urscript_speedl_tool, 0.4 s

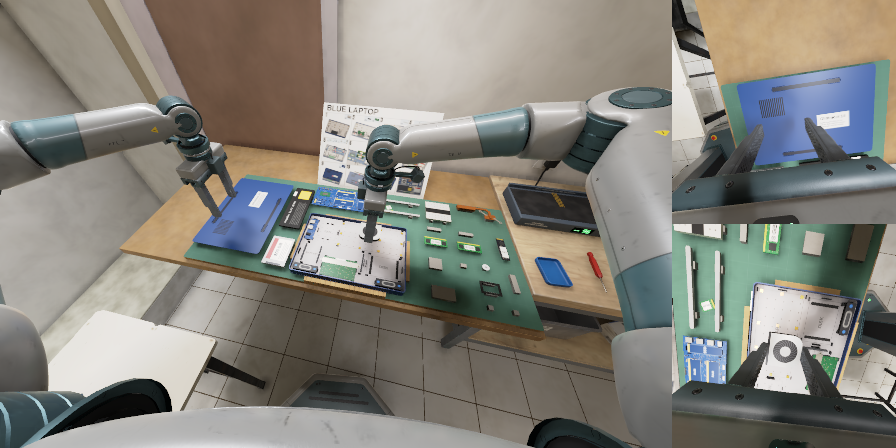R 99 504 414, 0 100 -1, -22 -1 -98, 61. L -341 477 494, 0 100 0, 21 0 98, 76. Base. Camera 596, 0 76 65, 100 0 0

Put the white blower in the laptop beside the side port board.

speedl(in_tool([-0.205, -0.029, 0.011, 0.00, 0.00, 0.00]), a=5) # right
rq_move(139) # right
speedl(in_tool([0.001, 0.000, 0.000, 0.00, 0.00, 0.00]), a=5) # left
rq_move(103) # left
set_base([0.000, 0.000, 0.000])
